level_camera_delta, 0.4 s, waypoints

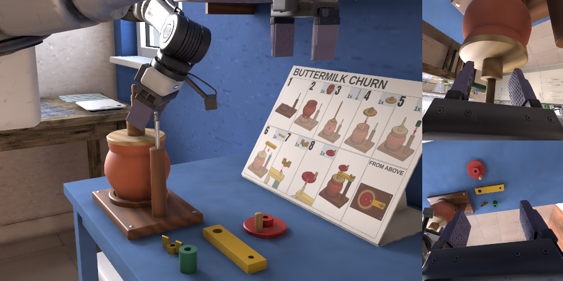R 139 45 715, -1 100 -1, 51 0 -86, 80. L -131 183 882, -48 87 13, -26 0 -96, 56. Camera 373, 0 25 97, 100 0 0

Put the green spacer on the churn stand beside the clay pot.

R430589466488471515469 L539404525496500484500
